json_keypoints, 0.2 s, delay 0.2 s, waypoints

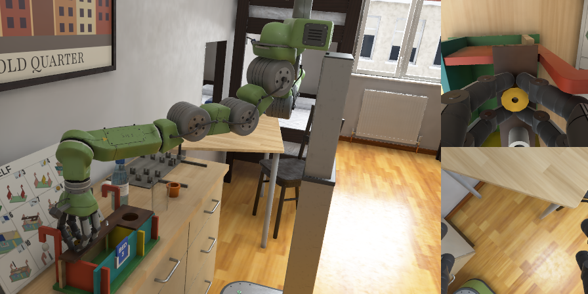R 161 -721 226, 34 -28 -90, -71 -71 -5, 126, tips 18 -74 147, 18 74 147, -18 74 147, -18 -74 147. L 444 667 115, 1 -1 -100, 100 -6 1, 1, tips 19 9 147, 18 -8 148, -18 -9 148, -18 10 147. Base. Camera -92 1393 686, 24 -92 -32, -96 -28 9
{"right": {"points": [119.4, -687.2, 333.2, 212.1, -669.2, 229.2, 109.0, -772.4, 222.0], "thumb": [18.4, -73.9, 146.7], "index": [18.4, 73.7, 146.7], "middle": [-18.4, 73.7, 146.7], "ring": [-18.4, -73.7, 146.7]}, "left": {"points": [443.5, 668.0, 235.4, 454.7, 666.7, 115.4, 433.8, 668.0, 115.3], "thumb": [18.8, 8.7, 147.3], "index": [18.4, -8.3, 147.7], "middle": [-18.4, -9.0, 148.0], "ring": [-18.4, 9.8, 147.5]}, "base": [0.0, 0.0, 0.000]}

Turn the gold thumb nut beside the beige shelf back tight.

{"right": {"points": [119.4, -688.5, 333.0, 211.7, -669.3, 228.8, 109.5, -773.5, 221.6], "thumb": [18.4, -73.8, 146.7], "index": [18.4, 73.6, 146.7], "middle": [-18.4, 73.6, 146.7], "ring": [-18.4, -73.6, 146.7]}, "left": {"points": [444.1, 668.2, 234.4, 454.5, 666.4, 114.4, 434.6, 668.3, 114.4], "thumb": [18.1, -8.4, 138.8], "index": [18.4, 16.6, 134.4], "middle": [-18.4, 16.9, 134.0], "ring": [-18.4, -15.0, 134.3]}, "base": [0.0, -0.3, 0.000]}
